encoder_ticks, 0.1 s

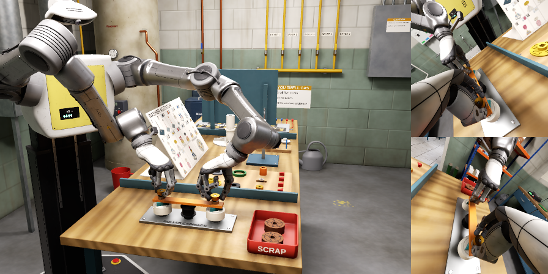R joints 108 24 -122 124 40 -64 139, 523 57 872, 0 0 -100, 100 10 0, 23, tips 15 30 134, 26 69 135, 6 71 135, -11 46 60. L joints 87 31 -118 40 -27 91 41, 667 150 871, 0 1 -100, 86 51 1, 23, tips 16 -32 133, 26 -71 135, 7 -72 135, -11 -44 62. Torso joints 693. Base. Camera 1366 -558 1324, -70 67 -26, 69 72 -1
3276,2316,656,3463,2507,1325,3630,23,15,30,134,26,69,135,6,71,135,-11,46,60,3033,2405,706,2506,1746,3078,2509,23,16,-32,133,26,-71,135,7,-72,135,-11,-44,62,693,0,0,2048

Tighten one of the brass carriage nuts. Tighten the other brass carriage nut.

3255,2398,603,3443,2285,1547,3432,28,15,27,134,26,73,135,6,75,135,-11,46,60,3025,2524,743,2690,1807,2842,2775,27,15,-29,133,26,-75,135,7,-75,134,-11,-44,62,694,0,0,2048
